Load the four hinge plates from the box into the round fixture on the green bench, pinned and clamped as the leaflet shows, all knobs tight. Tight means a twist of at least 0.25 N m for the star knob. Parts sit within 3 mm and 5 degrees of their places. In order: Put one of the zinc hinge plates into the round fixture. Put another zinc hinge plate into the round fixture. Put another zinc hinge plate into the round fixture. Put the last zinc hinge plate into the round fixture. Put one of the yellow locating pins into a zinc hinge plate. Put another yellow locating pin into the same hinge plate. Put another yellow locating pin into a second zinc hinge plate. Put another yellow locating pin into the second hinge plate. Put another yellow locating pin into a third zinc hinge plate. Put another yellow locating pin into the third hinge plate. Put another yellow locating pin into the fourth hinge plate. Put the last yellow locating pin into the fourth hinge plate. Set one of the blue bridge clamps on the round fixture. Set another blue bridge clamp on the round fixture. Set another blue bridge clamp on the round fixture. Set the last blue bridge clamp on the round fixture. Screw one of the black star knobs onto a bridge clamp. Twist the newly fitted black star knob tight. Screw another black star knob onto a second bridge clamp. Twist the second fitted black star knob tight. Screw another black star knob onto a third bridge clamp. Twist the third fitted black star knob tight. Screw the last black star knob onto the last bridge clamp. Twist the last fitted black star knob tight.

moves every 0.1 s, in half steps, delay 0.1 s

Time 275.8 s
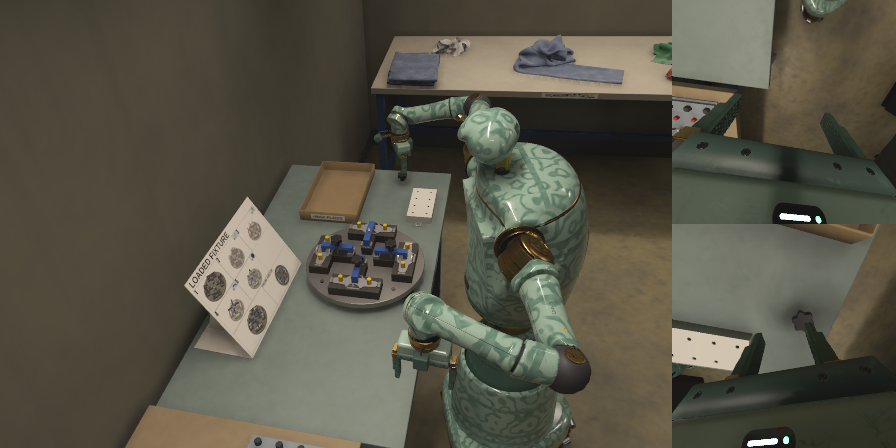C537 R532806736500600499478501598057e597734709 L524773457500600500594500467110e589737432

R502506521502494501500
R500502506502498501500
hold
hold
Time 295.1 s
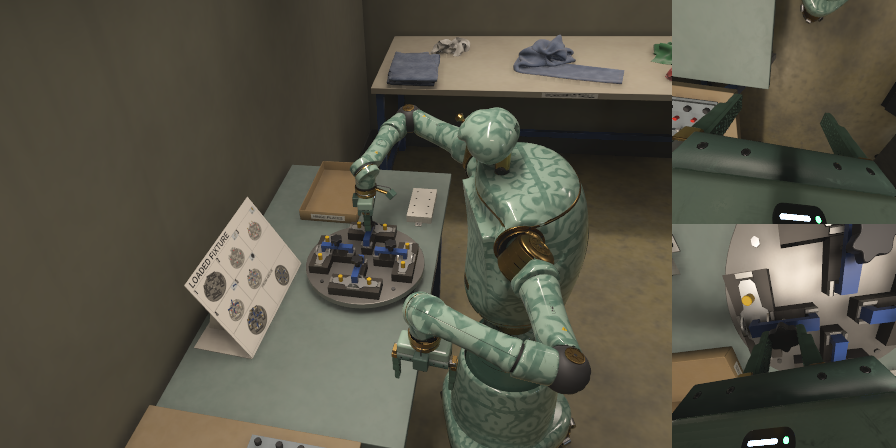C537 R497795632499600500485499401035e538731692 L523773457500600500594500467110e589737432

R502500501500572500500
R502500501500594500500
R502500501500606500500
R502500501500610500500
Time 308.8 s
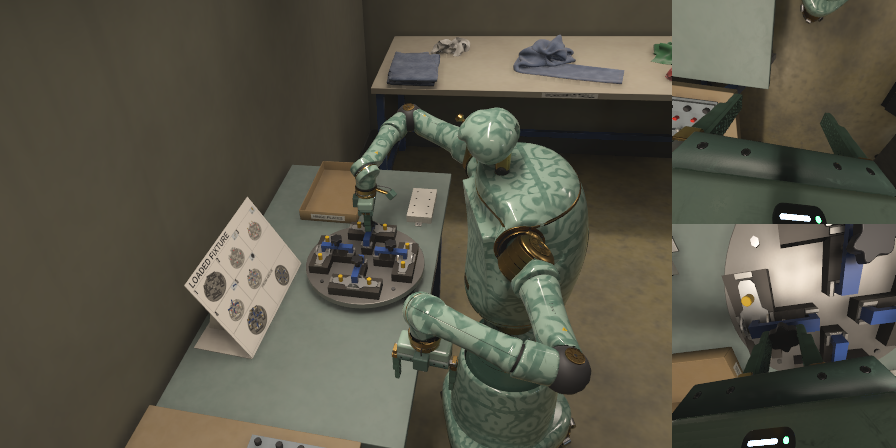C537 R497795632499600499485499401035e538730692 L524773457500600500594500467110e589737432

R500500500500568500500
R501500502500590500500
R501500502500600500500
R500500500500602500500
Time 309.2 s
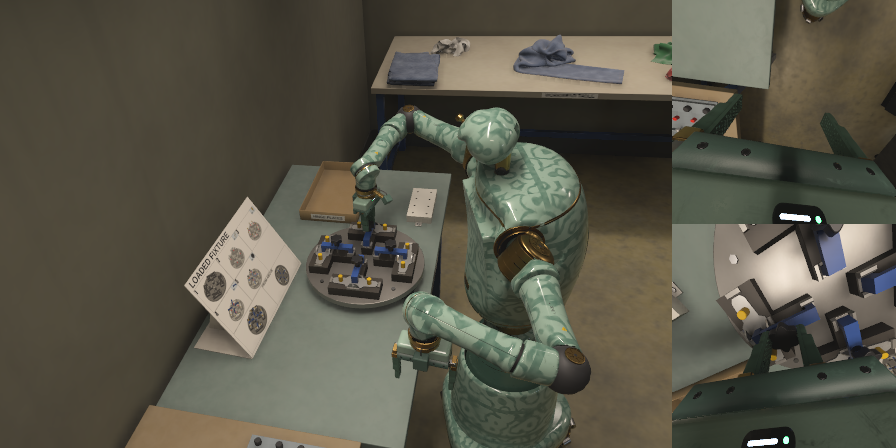C537 R497795632499600499445499417035e538732693 L524773457500600500594500467110e589737432

R500500500500602500500
R500500500500602500500
R501500502500602500500
R501500502500602500500
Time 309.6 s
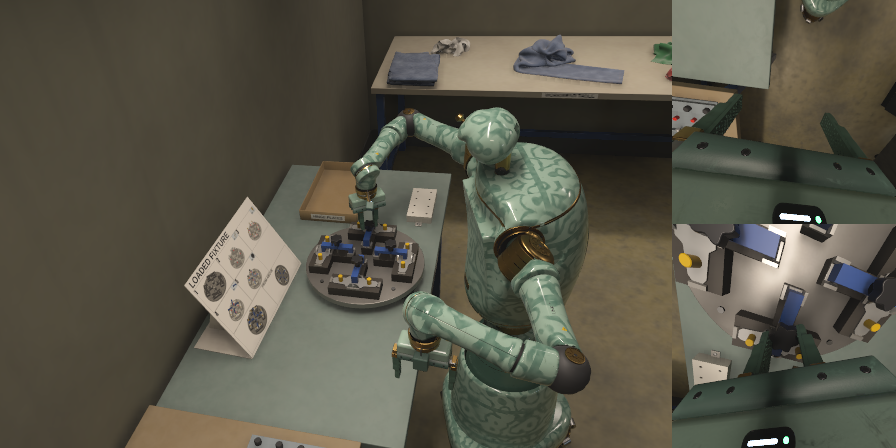C537 R497795632499600500402498479035e538735693 L524773457500600500594500467110e589737432

R502500501500604500500
R502500501500604500500
R500500500500604500500
R502500501500602500500
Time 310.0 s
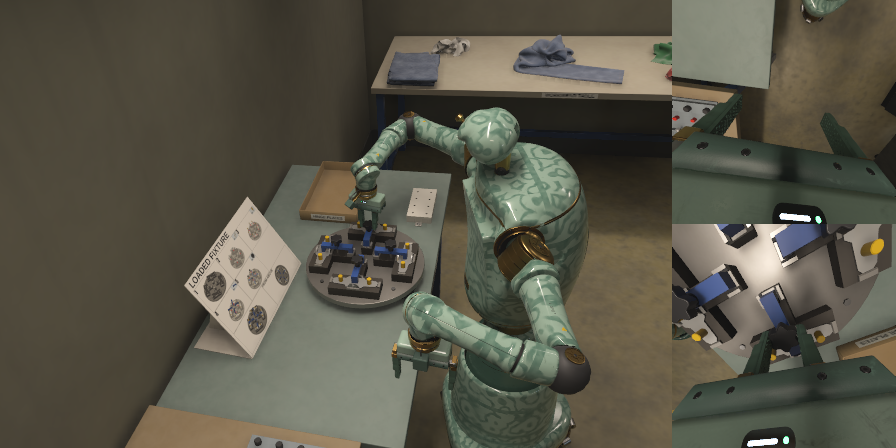C537 R497795632498600500415499553035e538738693 L523773457500600500594500467110e589737432

R502500501498602499500
R502500501498604499500
R502500501500602500500
R502500501500602500500
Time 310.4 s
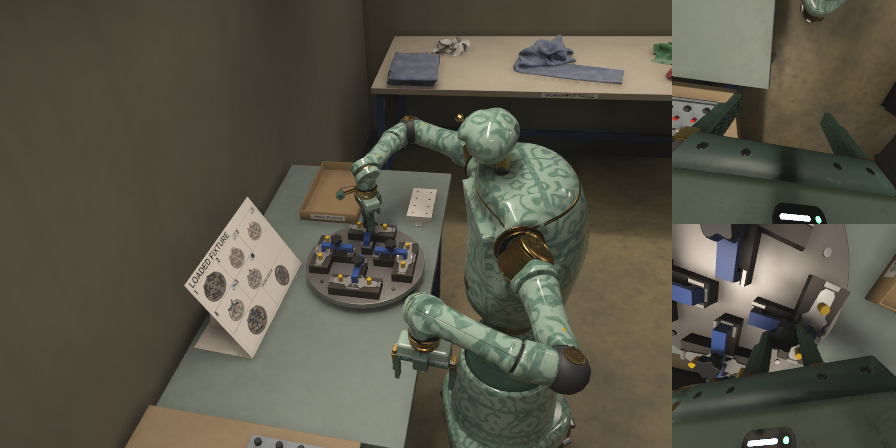C537 R497795632499600500476500597035e539742693 L523773457500600500594500467110e589737432

R502500501500604500500
R502500501499604502500e502510501
R502500501499602502500
R502500501500602500500
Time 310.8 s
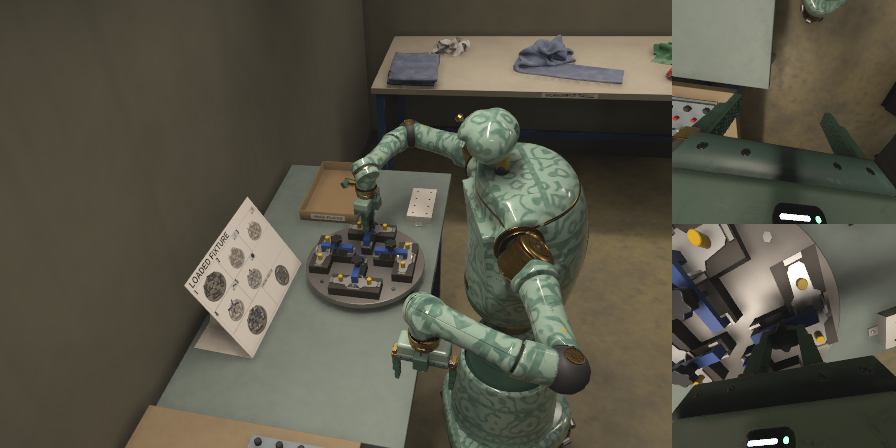C537 R497795633499600500551500586035e539745692 L523773457500600500594500467110e589737432

R500500500499602502500
R500500500499600502500
R500500500499594502500
R500500500499586502500
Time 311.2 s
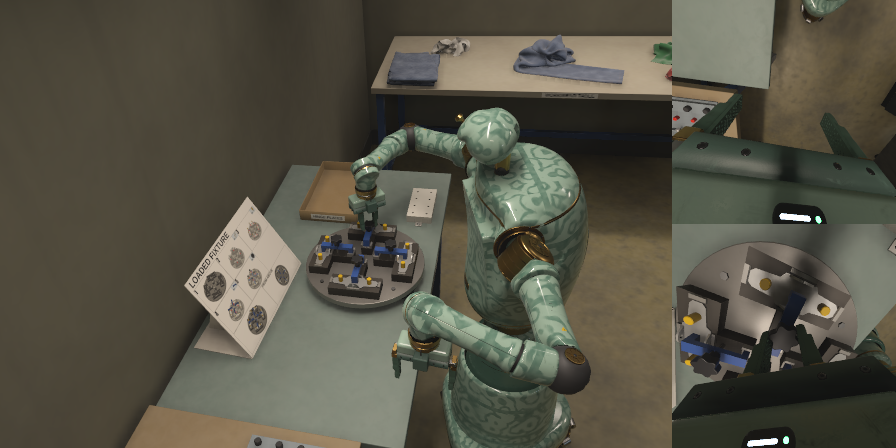C537 R497795633499600500596501528035e539749692 L523773457500600500594500467110e589737432

R500500500499578502500
R500500500500564500500
R500500500500550500500
R500500500500532500500
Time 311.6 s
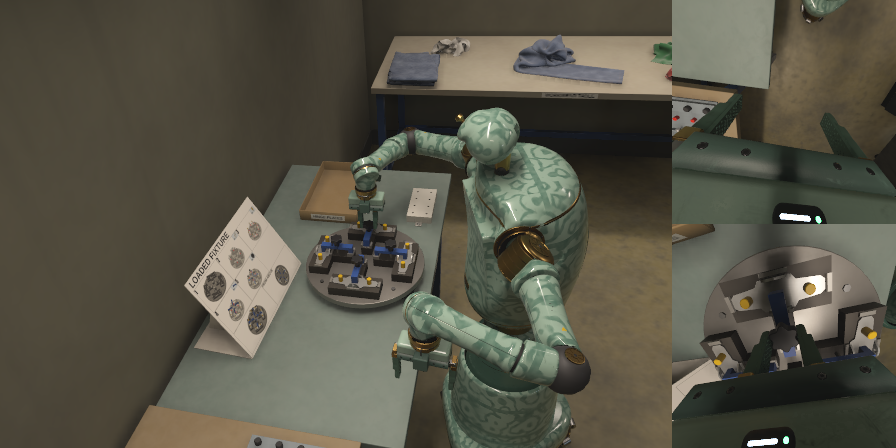C537 R497795633499600500596501473035e539752691 L524773457500600500594500467110e589737432

hold
hold
R500500500500504500514
hold
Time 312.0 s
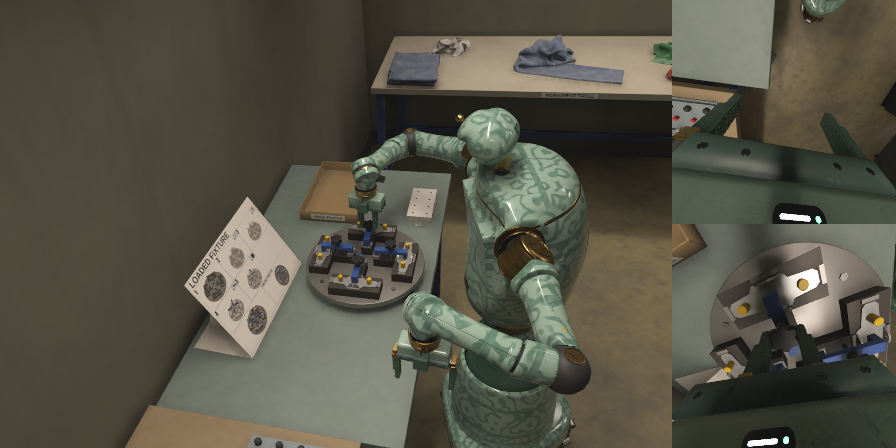C537 R497795633499600500592501461035e539753691 L524773457500600500594500467110e589737432

hold
R502498501
R502494501
R502476501500498500500
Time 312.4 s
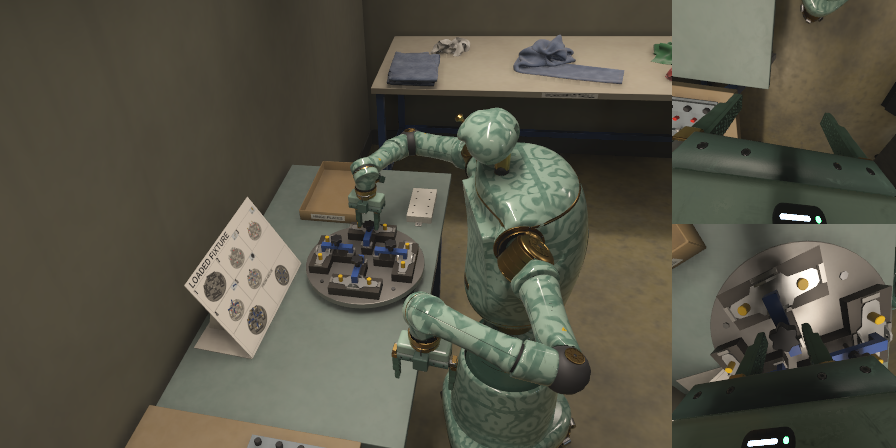C537 R497795633499600500592500460049e539753691 L523773457500600500594500467110e589737432

R501454502500494500500
R506430516500484500500
R510416530500472500500
R516418540500466500500
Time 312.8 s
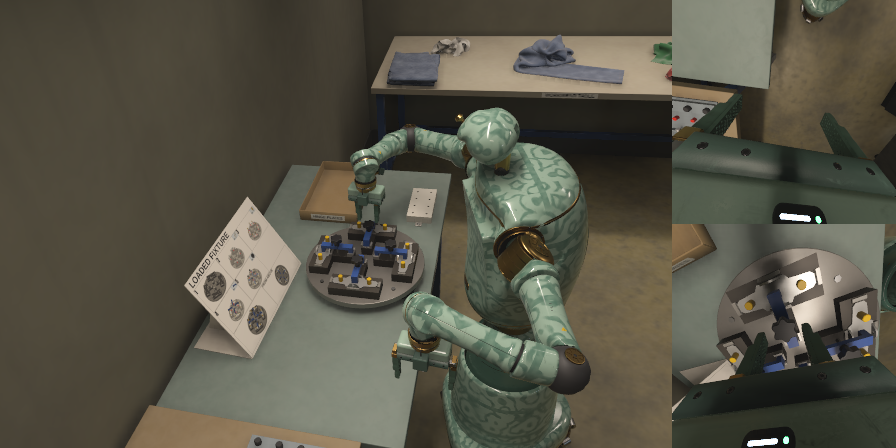C537 R498786634499600500594501466049e539748692 L523773457500600500594500467110e589737432

R518424547501464498500
R519430551501466498500
R519436551501470498500
R517454542501478498500
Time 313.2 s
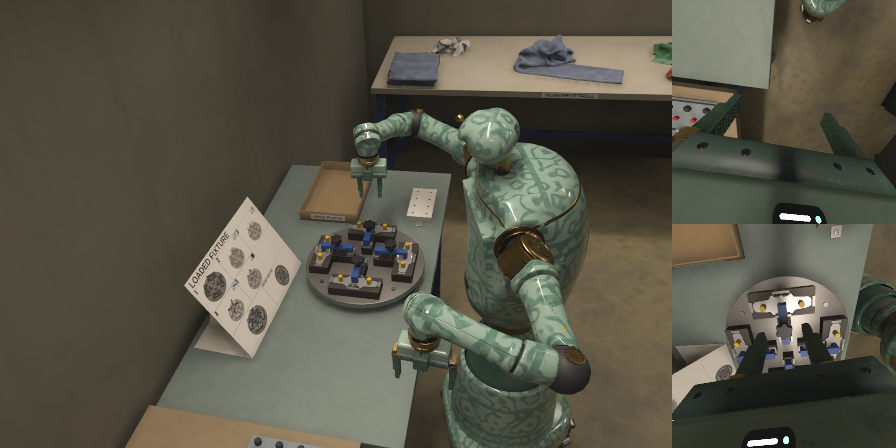C537 R502769644499600500600501491049e545737698 L523773457500600500594500467110e589737432

R512474530501486498500
R506490514
R501496504
hold
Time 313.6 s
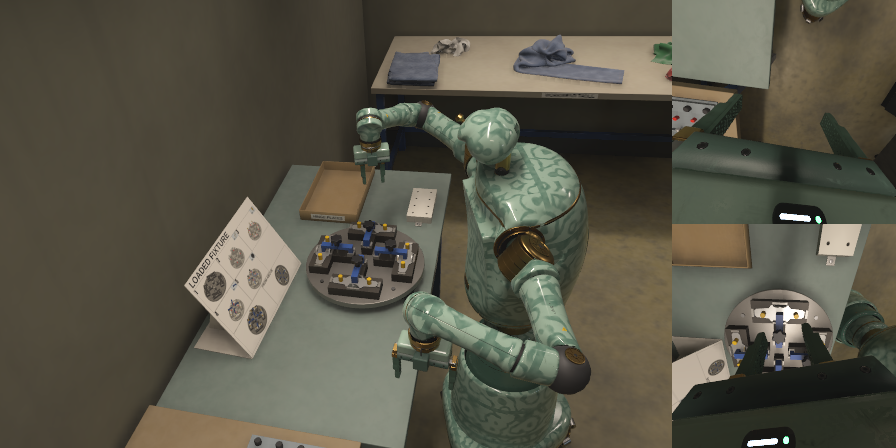C537 R504763650500600500600500503049e550733701 L524773457500600500594500467110e589737432

hold
hold
hold
hold
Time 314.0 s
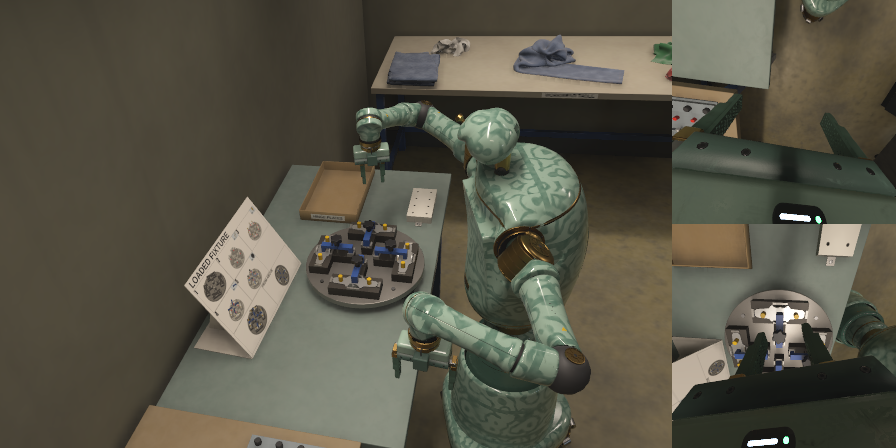C537 R504763650500600500600500502049e550733700 L524773457500600500594500467110e589737432

hold
hold
hold
hold
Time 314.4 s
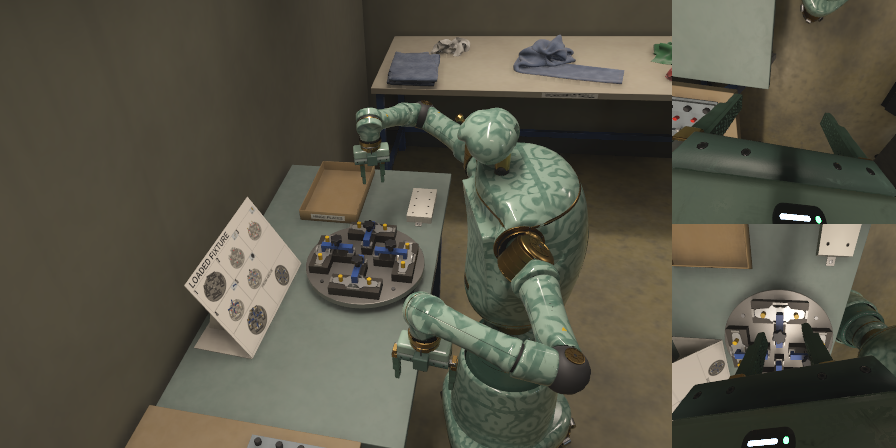C537 R504763650500600500600499502049e550733700 L524773457500600500594500467110e589737432

done
